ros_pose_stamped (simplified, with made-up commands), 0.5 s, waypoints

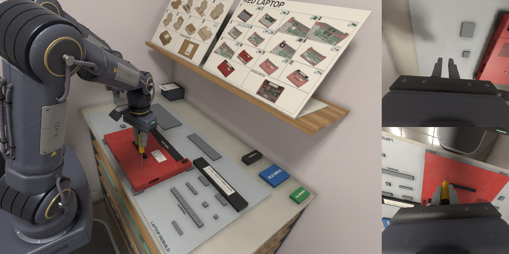R 365 -83 153, 0 0 -100, -35 94 0, 16. L 420 322 103, 0 0 -100, 0 -100 0, 15. Base. Camera 134 -632 620, 53 64 -55, 81 -58 10
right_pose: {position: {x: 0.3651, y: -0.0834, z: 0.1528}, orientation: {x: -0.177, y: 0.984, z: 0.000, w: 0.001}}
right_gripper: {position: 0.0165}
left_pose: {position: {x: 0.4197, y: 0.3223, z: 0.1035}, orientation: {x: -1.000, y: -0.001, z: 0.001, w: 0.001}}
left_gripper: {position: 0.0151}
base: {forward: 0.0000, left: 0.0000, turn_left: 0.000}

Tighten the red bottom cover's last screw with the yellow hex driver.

right_pose: {position: {x: 0.3658, y: -0.0838, z: 0.1475}, orientation: {x: -0.151, y: 0.989, z: 0.001, w: 0.001}}
right_gripper: {position: 0.0001}
left_pose: {position: {x: 0.4198, y: 0.3224, z: 0.1034}, orientation: {x: -1.000, y: -0.001, z: 0.000, w: 0.002}}
base: {forward: 0.0000, left: -0.0001, turn_left: 0.000}
